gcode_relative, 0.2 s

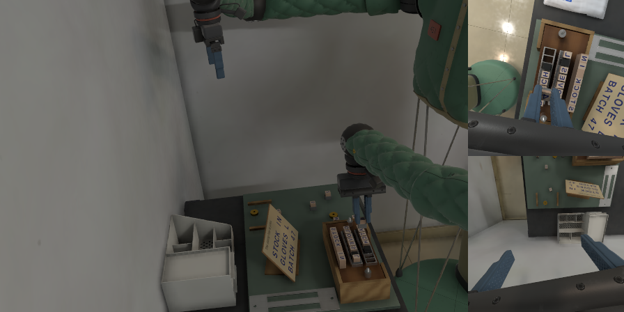R 745 -130 528, 0 0 -100, 0 100 0, 110. L 473 188 164, 5 21 -98, 98 -22 0, 15. Camera 904 1076 961, -12 -85 -51, -97 21 -13

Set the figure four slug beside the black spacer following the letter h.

T1 G91 G1 X-0.2 Y0.5 Z0.2
T2 G91 G1 X6.0 Y40.6 Z-7.3 A-0.2 B0.0 C0.6 S10.1
